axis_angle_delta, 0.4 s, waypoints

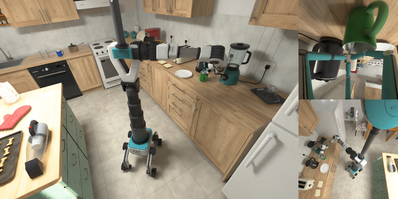R 528 -626 106, 75 34 -57, -19 93 31, 17, tips 0 -15 168, 13 7 167, -13 7 167. Base. Camera -865 -407 763, 76 22 -62, 23 -97 -7

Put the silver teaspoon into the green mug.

position: -2.4 -0.4 2.7; gripper: 3.0; thumb: 0.0 -0.8 0.0; index: 0.7 0.4 0.0; middle: -0.7 0.5 0.0
base: 0.0 0.0 0.0
